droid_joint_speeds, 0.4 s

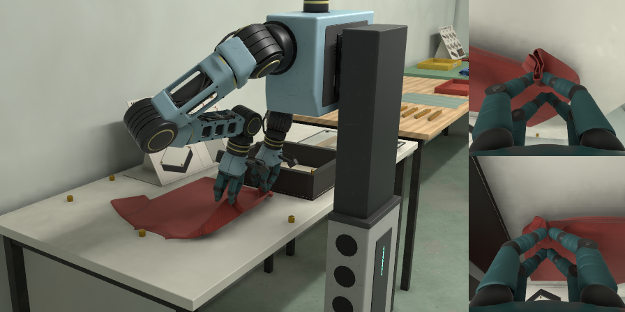R joints 73 32 -131 129 29 -72 29, 267 -108 850, 26 0 -97, -1 100 0, 0, tips 18 -6 132, 19 10 131, -19 5 132, -19 -5 132. L joints 47 46 -106 140 23 -93 28, 230 132 892, 23 8 -97, -30 95 1, 0, tips 18 -2 129, 19 -19 130, -19 -5 132, -19 5 132. Torso joints 811. Base. Camera -606 1277 1446, 55 -78 -30, -82 -58 0

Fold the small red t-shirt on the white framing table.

[0.10, 0.11, 0.21, -0.17, 0.58, 0.21, -0.50, 1.00, 0.000, 0.000, 0.000, 0.000, 0.000, 0.000, 0.000, 0.000, 0.000, 0.000, 0.000, 0.000, 0.27, 0.09, 0.30, -0.22, 0.74, 0.27, -0.60, 1.00, 0.000, 0.000, 0.000, 0.000, 0.000, 0.000, 0.000, 0.000, 0.000, 0.000, 0.000, 0.000, -0.001, 0.000, 0.000, 0.000]
